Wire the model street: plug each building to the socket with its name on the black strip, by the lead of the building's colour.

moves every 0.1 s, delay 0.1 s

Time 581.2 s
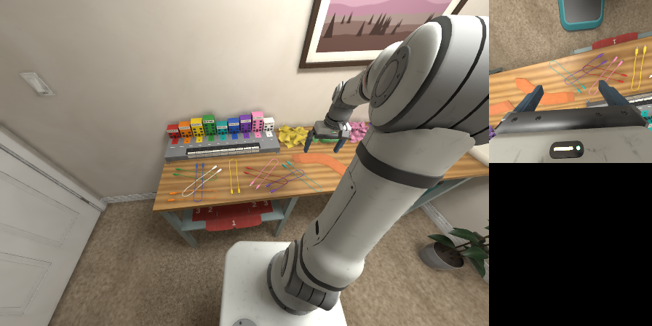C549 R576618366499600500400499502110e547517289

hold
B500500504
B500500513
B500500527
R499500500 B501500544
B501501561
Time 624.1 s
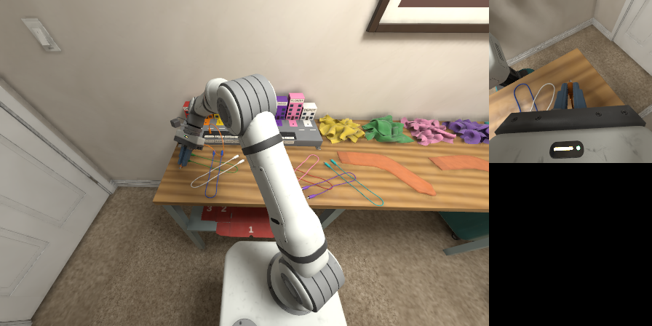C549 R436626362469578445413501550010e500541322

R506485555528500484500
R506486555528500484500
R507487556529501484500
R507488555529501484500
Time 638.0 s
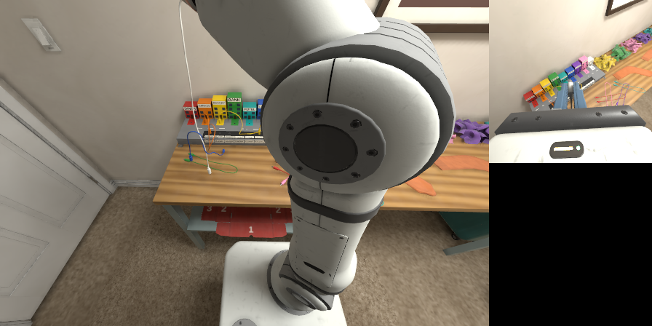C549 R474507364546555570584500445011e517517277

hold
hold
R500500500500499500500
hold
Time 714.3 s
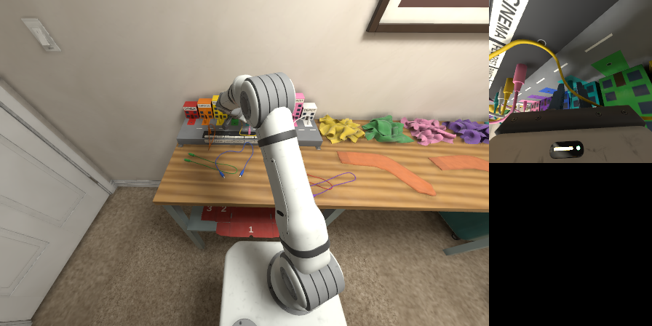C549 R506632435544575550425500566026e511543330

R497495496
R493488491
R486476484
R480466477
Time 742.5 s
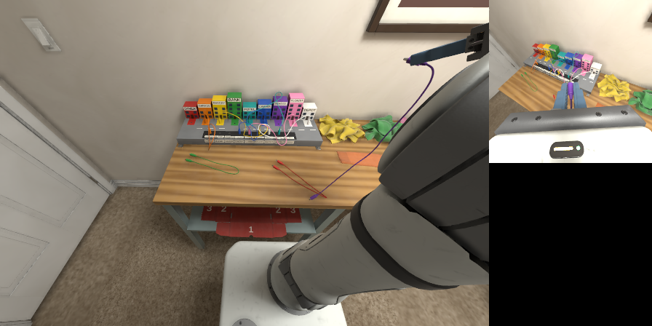C549 R590525348463555575590500545011e533514261

R503454501501513500500
R500458500501509500500
R500467500
R501477500
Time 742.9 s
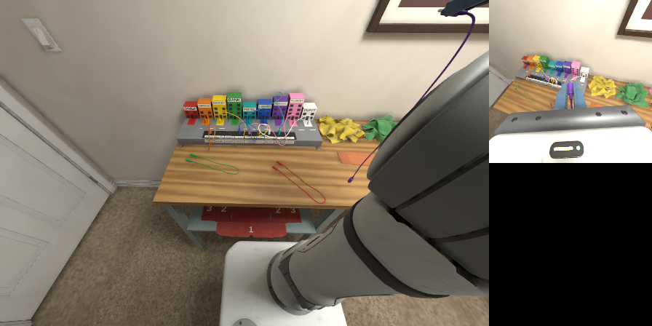C549 R591507349474555580595500532011e532514261

R501488501500500500500
hold
R499500500
hold
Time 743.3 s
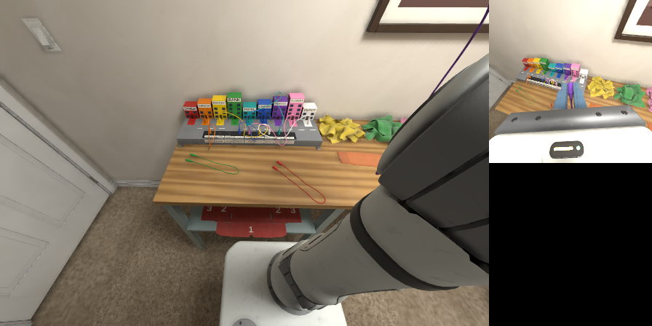C549 R591504349474555580595500532011e534514262

hold
hold
hold
hold
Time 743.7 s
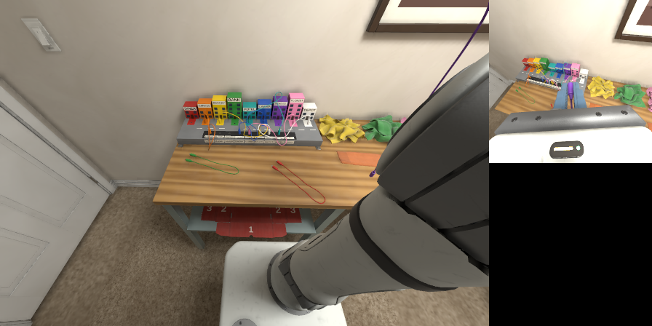C549 R591504349474555580595500532011e533514262

hold
hold
hold
hold
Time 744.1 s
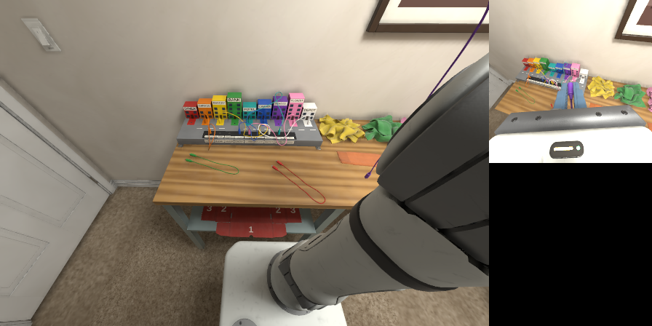C549 R591504349473555580595500532011e533514262

hold
hold
hold
hold
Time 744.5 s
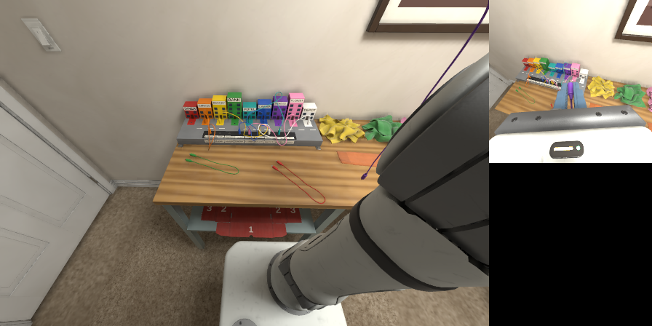C549 R591504349473555580595500532011e533514262

hold
hold
hold
hold
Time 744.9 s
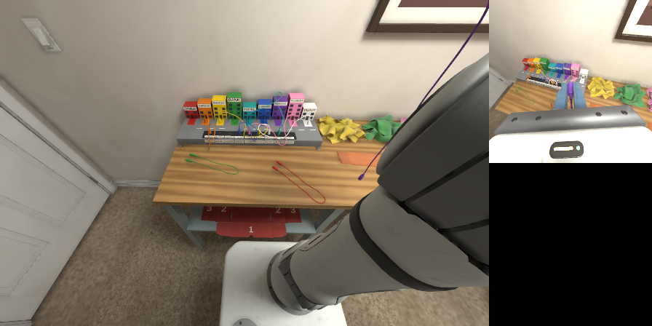C549 R591504349473555580595500532011e533514262

hold
hold
hold
hold
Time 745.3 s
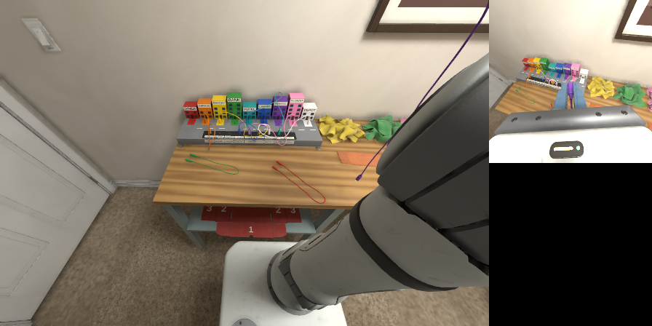C549 R591504349473555580595500532011e533514262

hold
hold
hold
hold
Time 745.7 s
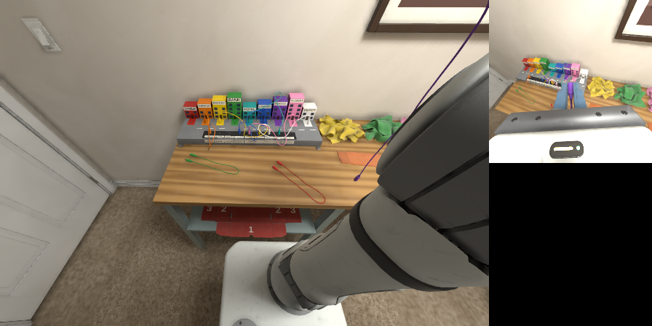C549 R591504349473555580595500532011e533514262

hold
hold
hold
hold
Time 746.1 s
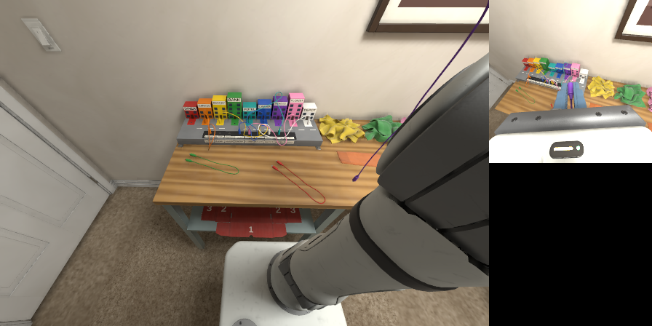C549 R591504349474555580595500532011e533514262

hold
hold
hold
hold
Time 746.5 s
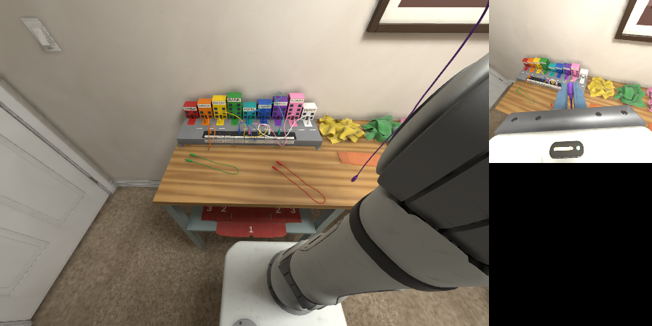C549 R591504349473555580595500532011e533514262

hold
hold
hold
hold
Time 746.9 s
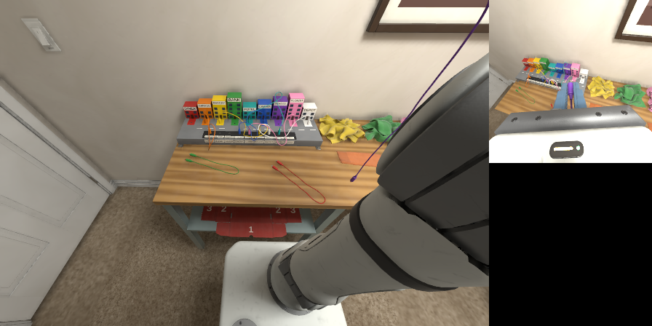C549 R591504349473555580595500532011e533514262

hold
hold
hold
hold
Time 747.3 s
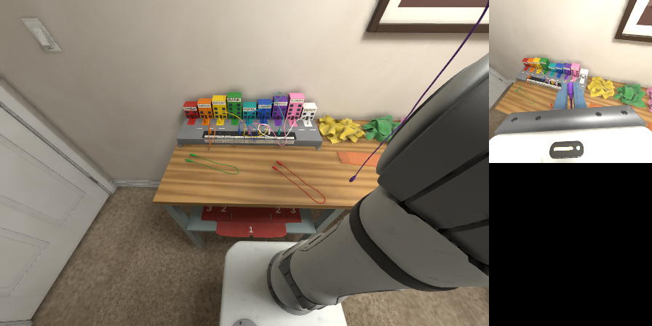C549 R591504349473555580595500532011e533514262

hold
hold
hold
hold
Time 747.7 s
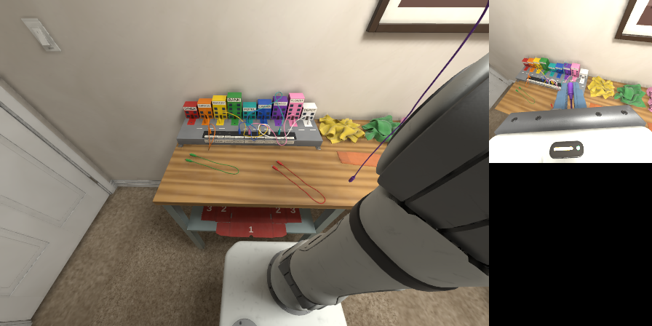C549 R591504349473555580595500532011e533514262

hold
hold
hold
hold
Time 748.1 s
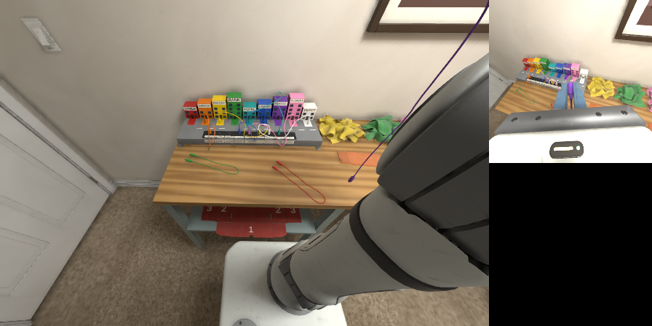C549 R591504349473555580595500532011e533514262

hold
hold
R499508503499499502500
R498518507497497504500
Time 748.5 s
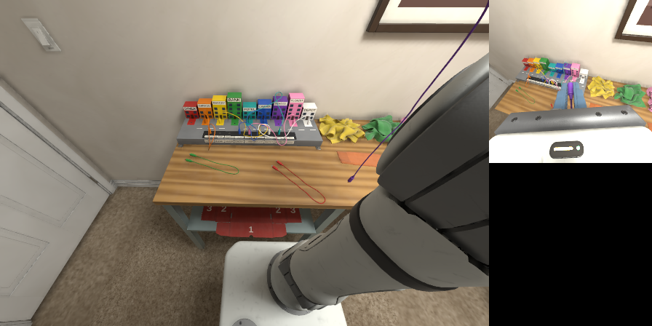C549 R591505349473555579595501532011e534514262

R497531512494493504500
R495540515491489501500
R492546519489483496500
R489548523488478491500
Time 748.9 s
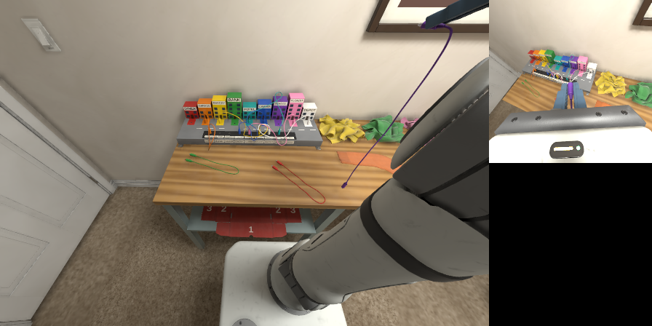C549 R588521355461563567589506546011e539514265

R488547525487475486500
R486544525487474484500
R484543525488475483500
R484544527488476482500
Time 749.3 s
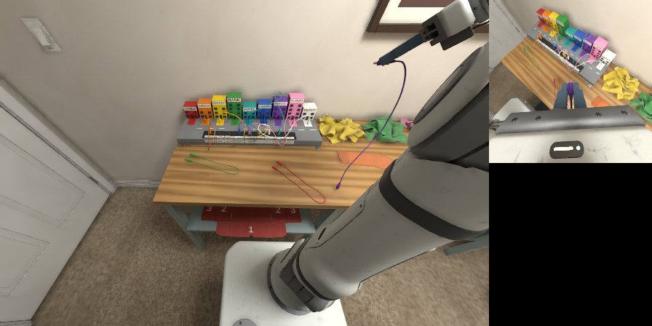C549 R581542367458584535564500577011e548515276

R483544528488477481500
R482544528488479480500
R482543528489481478500
R482542528490482477500
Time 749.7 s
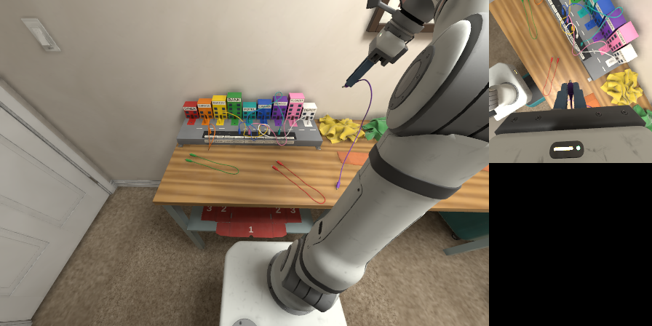C549 R575559377476596511540499591011e549517288

R482542528491483476500
R482542528493483475500
R482542528495484474500
R482542528497484474500
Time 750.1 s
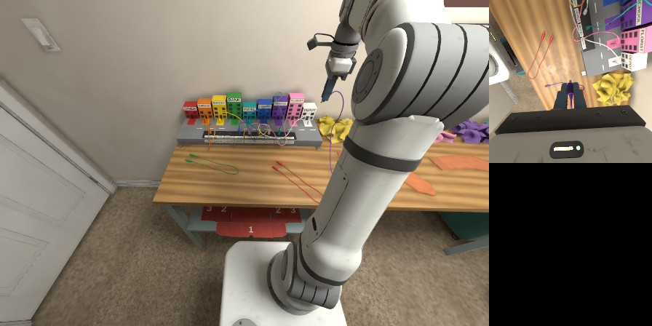C549 R568577389510599498516500599011e544520298

R482542528500484474500
R482542528501483474500
R482542528502484478500
R483543529502486483500
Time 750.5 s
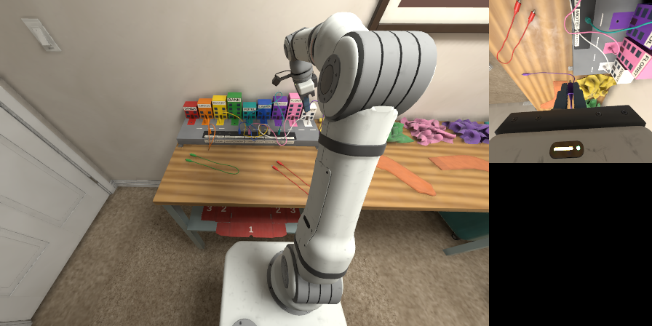C549 R560595400544589505493499600011e536523307

R486541527500490489500
R488537524499493494500
R493529519498496497500
R497520512
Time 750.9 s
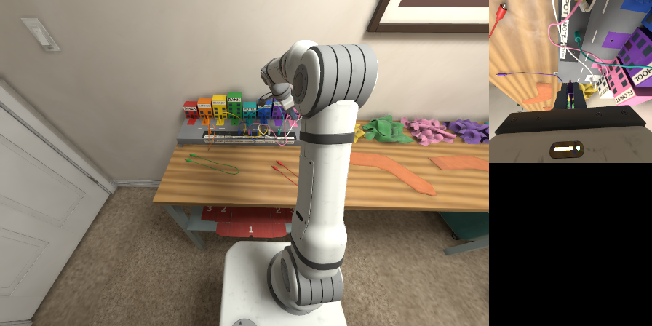C549 R555610410554584509481501598011e532529318

R499510506499500500500
hold
hold
hold
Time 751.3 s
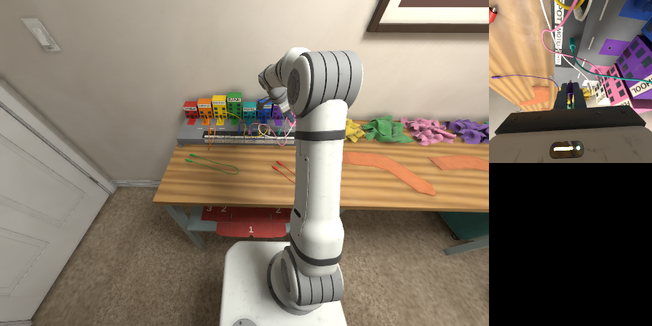C549 R555613412554584508481502598011e532531320

hold
hold
hold
hold
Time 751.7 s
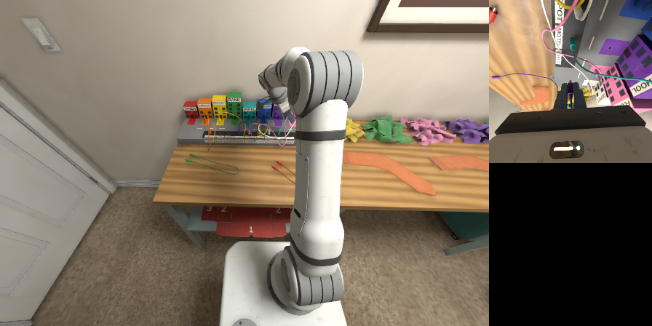C549 R555613412554584508481502598011e532531320

R500500500
hold
hold
hold
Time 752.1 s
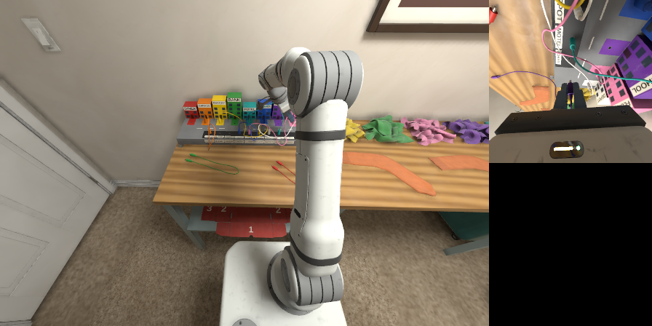C549 R555613412554584508481502598011e532531320

hold
hold
hold
hold
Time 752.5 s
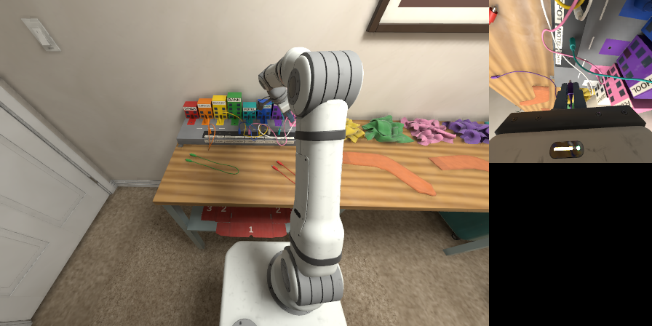C549 R555613412554584508481502598011e532531320

R496508503
R492518505501500500500
R493528505
R497531502
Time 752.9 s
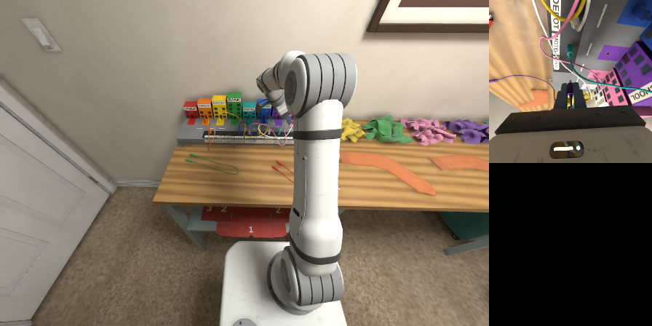C549 R553619413554584509481502598011e531533323

R500529500
R500524499
R503513498
R505504496
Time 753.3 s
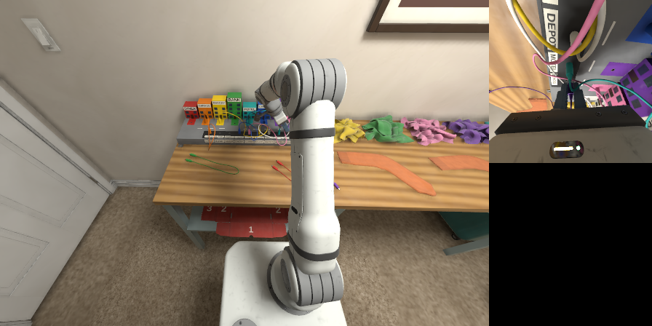C549 R553629413554584509481501598011e530536326

R505500495
R504500496
R503500498
hold
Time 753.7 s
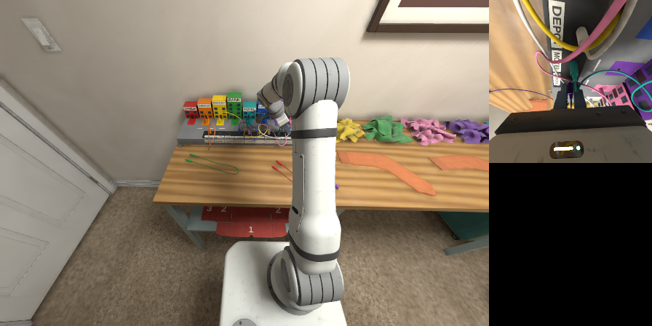C549 R555629412554584509482502598011e531535325

R501499500
R501501499
R500504499
R500507500
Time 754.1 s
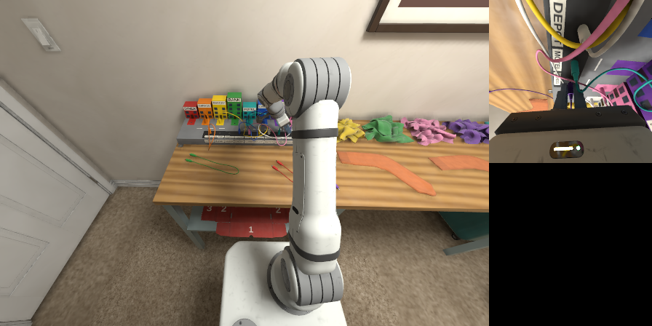C549 R555630412554584509481501598011e531535325

R500511500
R500513500
R500515500
R500516500
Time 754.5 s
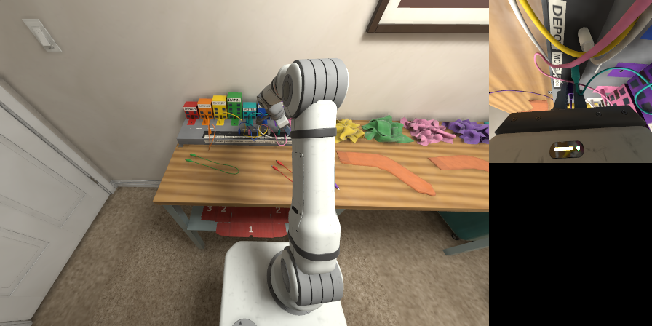C549 R555632412555583510482501598011e531536327

hold
R500511500
R500506500
R500500500
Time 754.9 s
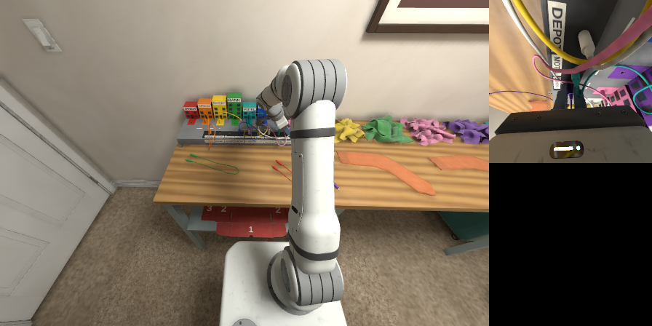C549 R555632412555583510481501598011e531536327

R500499500
hold
hold
R500499499500500500515
hold
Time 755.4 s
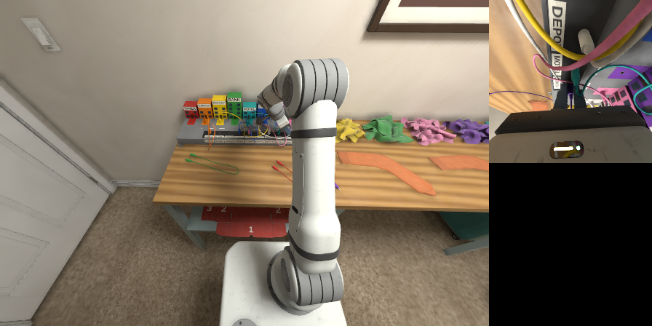C549 R555632411554584509481502598011e531535326

hold
hold
hold
hold
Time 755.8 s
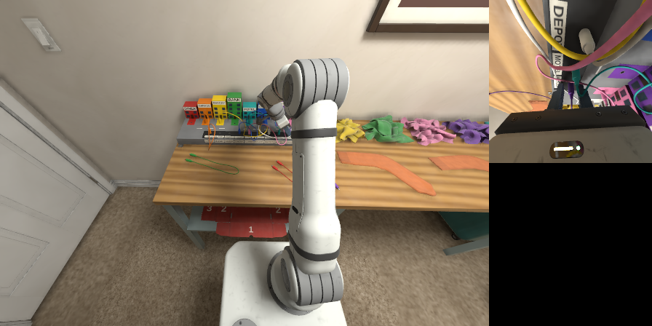C549 R555631411554584509481502598026e531535326

R497495500
R492487499
R484476497
R477464495
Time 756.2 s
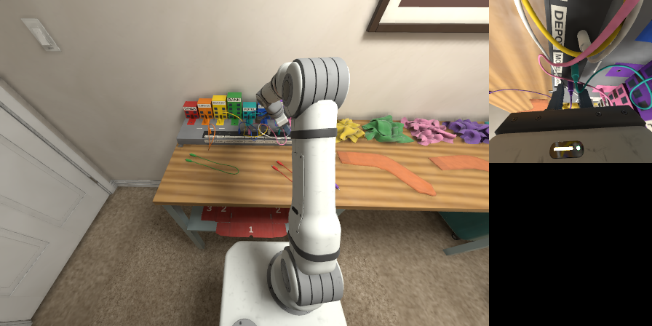C549 R550625411554584509481502598026e530534324

R476460492498498502500
R481462488494495504500
R495473481490491506504
R508484474485487508500
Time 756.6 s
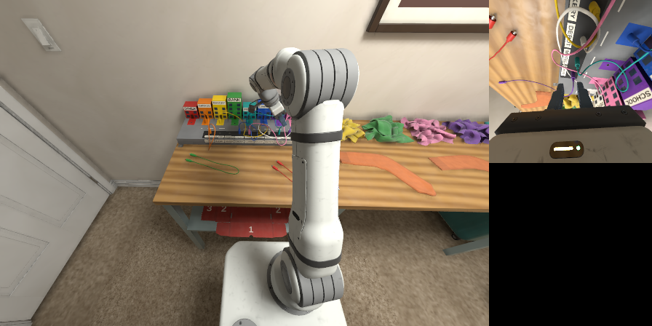C549 R545611405548588505472510595030e529528316

R519495469481484511500
R524502469478482513500
R525505469477481513500
R525506469476480513500
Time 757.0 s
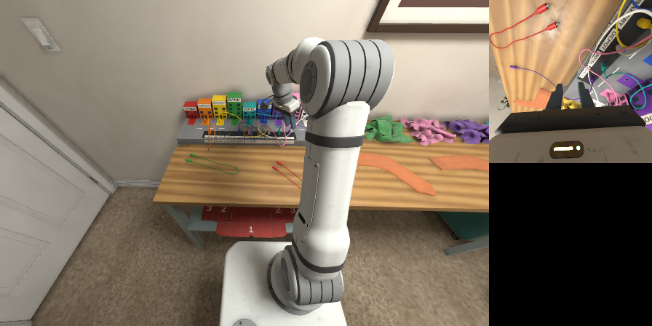C549 R554611392532594488445529578030e536525311

R525508468475479514500
R526510468475479514500
R526509468475479514500
R526509468475479514500
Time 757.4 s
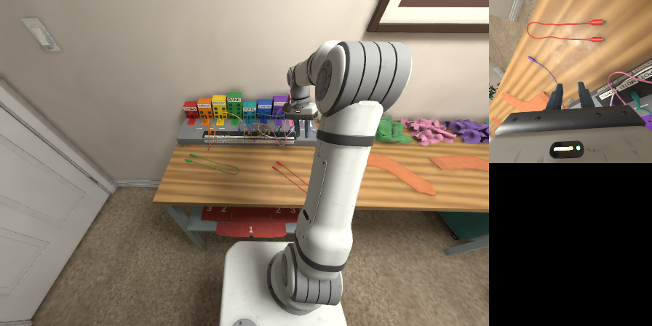C549 R565615378520590462419537545030e542527314

R525510469475479514500
R525511469475479514500
R525511468476479514500
R526511468476479514500
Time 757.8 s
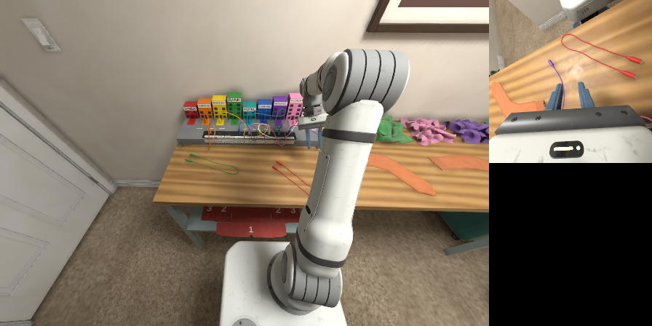C549 R574619367517579441405529511030e548531319

R526511468476479514500
R527513467475479513500
R527516466478481512500
R527521465483486509500
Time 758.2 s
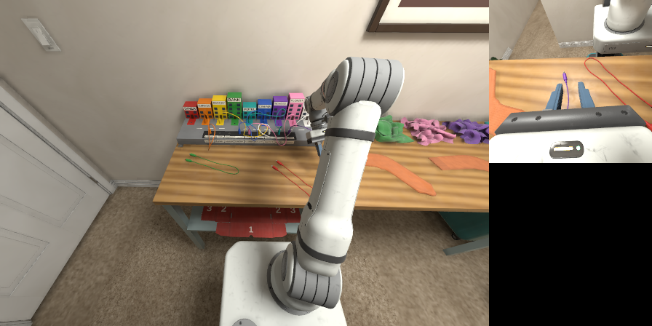C549 R585625353523560423403507476030e553535324

R522524471490491506500
R513524482
R505517492
hold
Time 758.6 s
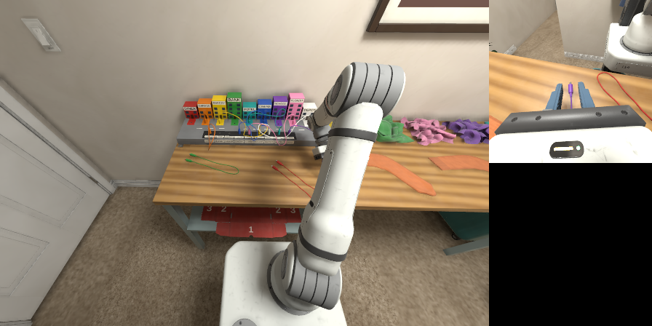C549 R591634344526554420405500468030e556538326

hold
hold
hold
R501506498
R502512495
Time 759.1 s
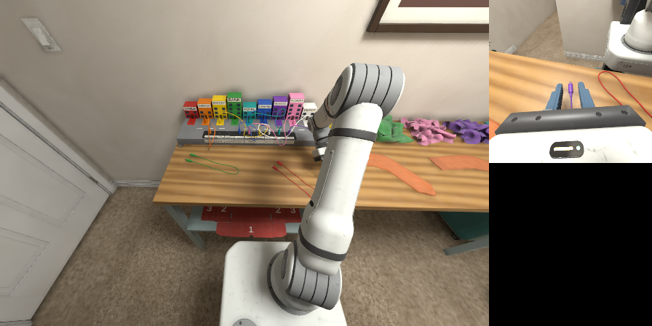C549 R592635344527555421405500468030e557538327

R504517492
R504517491
R503514492
R502510495
